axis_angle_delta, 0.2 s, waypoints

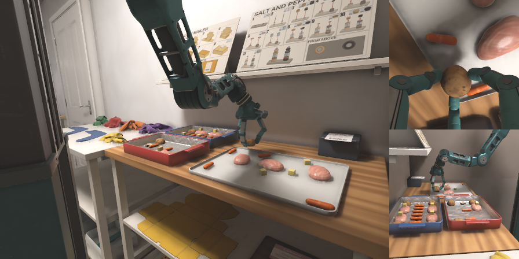R 534 209 59, 6 3 -100, -82 57 -3, 44, tips 0 -29 152, 28 16 152, -26 15 152. Base. Camera -15 -389 270, 45 87 -19, 88 -46 -5

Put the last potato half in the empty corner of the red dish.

position: -0.5 1.4 0.7; rotation: -0.06 -0.19 -0.98 5.4; gripper: 3.0; thumb: 0.0 0.7 -0.2; index: -0.7 -0.5 -0.2; middle: 0.8 -0.5 -0.3
base: 0.0 0.0 0.0
